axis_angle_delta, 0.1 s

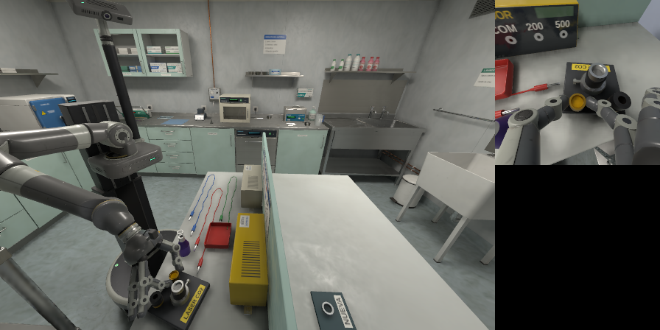R 649 -228 925, 72 9 -68, 14 -99 2, 28, tips 0 -27 176, 30 120 161, 0 24 178, -30 125 157. Base. Camera 1028 -416 1506, -42 78 -46, 88 48 1

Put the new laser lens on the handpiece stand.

position: 0.0 0.0 0.0; gripper: 1.2; thumb: 0.0 0.4 -0.1; index: 0.0 0.2 -0.2; middle: 0.0 -0.7 -0.3; ring: 0.0 -0.4 0.3
base: 0.0 0.0 0.0
